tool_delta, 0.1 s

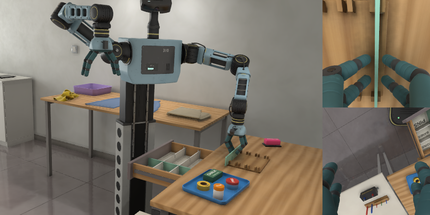R -228 158 1298, 0 100 0, 85 0 52, 112, tips 19 -66 131, 19 66 131, -19 66 131, -19 -66 131. L 388 542 1551, 1 100 1, -87 0 50, 16, tips 19 16 131, 19 -16 131, -19 -16 131, -19 16 131. Base. Camera 1411, 1 22 98, 100 -5 0

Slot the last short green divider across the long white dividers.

R500500500500500500500 L500500503500500500499t500499500i500500500m500500500r500500500 B500500500
